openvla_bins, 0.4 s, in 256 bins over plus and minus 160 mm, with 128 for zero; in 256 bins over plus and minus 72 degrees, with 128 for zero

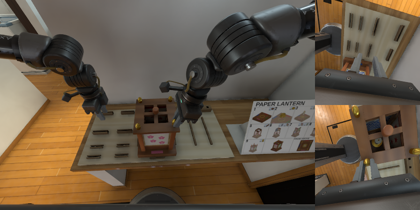R 70 60 432, -24 66 71, -4 -74 67, 17. L -250 43 540, 1 67 75, -5 -75 66, 32. Base. Head 0 48. Camera 658, -1 -67 -74

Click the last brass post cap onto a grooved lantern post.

129 136 138 128 128 128 0 128 128 128 128 128 128 74 128 128 128 128 128
